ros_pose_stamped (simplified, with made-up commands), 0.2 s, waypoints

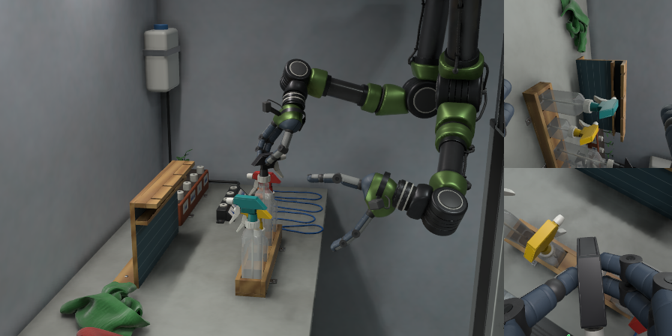R 496 -55 275, 45 27 -85, 59 -81 5, 13, tips 0 -14 145, 12 17 146, -12 16 147. L 328 271 255, 92 -6 -39, 37 -18 91, 126, tips 0 75 145, 12 -74 147, -12 -74 147. Base. Camera 285 1532 712, 15 -95 -28, -99 -16 0
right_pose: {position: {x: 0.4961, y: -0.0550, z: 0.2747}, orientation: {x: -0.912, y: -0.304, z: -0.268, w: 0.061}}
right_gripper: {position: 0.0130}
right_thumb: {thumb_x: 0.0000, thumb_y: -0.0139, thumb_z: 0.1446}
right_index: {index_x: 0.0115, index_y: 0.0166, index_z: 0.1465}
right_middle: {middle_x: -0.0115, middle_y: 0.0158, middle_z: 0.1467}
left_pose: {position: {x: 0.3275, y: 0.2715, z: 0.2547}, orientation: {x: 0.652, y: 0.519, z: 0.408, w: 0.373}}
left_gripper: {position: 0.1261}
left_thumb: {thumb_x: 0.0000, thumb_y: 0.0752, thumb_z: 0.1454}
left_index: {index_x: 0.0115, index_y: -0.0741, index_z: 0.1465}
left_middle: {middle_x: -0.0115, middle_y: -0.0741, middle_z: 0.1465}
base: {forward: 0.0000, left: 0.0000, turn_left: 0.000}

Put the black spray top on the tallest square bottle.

right_pose: {position: {x: 0.4961, y: -0.0552, z: 0.2733}, orientation: {x: -0.912, y: -0.306, z: -0.268, w: 0.061}}
right_gripper: {position: 0.0000}
right_thumb: {thumb_x: 0.0000, thumb_y: 0.0061, thumb_z: 0.1352}
right_index: {index_x: 0.0115, index_y: -0.0022, index_z: 0.1386}
right_middle: {middle_x: -0.0115, middle_y: -0.0040, middle_z: 0.1379}
left_pose: {position: {x: 0.3273, y: 0.2715, z: 0.2548}, orientation: {x: 0.652, y: 0.519, z: 0.407, w: 0.373}}
base: {forward: 0.0000, left: -0.0001, turn_left: 0.000}
